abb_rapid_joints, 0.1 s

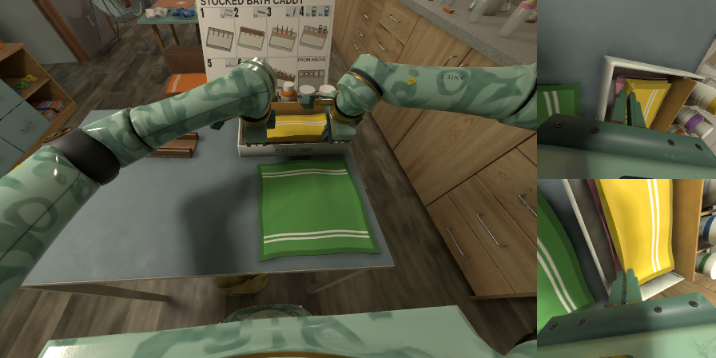R joints 104 44 -99 108 -138 87 -46, 570 -196 43, 40 0 -92, 92 -2 40, 4. L joints 85 10 -75 91 88 -116 21, 573 -1 46, 42 -2 -91, 91 0 42, 4. Torso joints 256. Base. Head -4 55. Camera 173 -5 410, 57 -4 -82, -7 -100 0
T_ROB_R: MoveAbsJ [104.1,44.2,-99.2,108.2,-137.9,86.7,-45.6], vmax, fine, tool0;
T_ROB_R: g_MoveTo 4.3;
T_ROB_L: MoveAbsJ [84.8,10.4,-74.6,90.6,88.4,-115.9,20.9], vmax, fine, tool0;
T_ROB_L: g_MoveTo 4.1;
Set_torso [256.4];
Set_base [0.0,0.0,0.0];
Set_head [-3.9,54.9];

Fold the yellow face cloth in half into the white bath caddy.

T_ROB_R: MoveAbsJ [104.3,44.4,-99.2,108.5,-137.8,86.9,-45.7], vmax, fine, tool0;
T_ROB_R: g_MoveTo 16.2;
T_ROB_L: MoveAbsJ [85.3,10.2,-74.9,90.6,89.7,-116.9,21.6], vmax, fine, tool0;
T_ROB_L: g_MoveTo 16.0;
Set_head [-3.8,54.9];
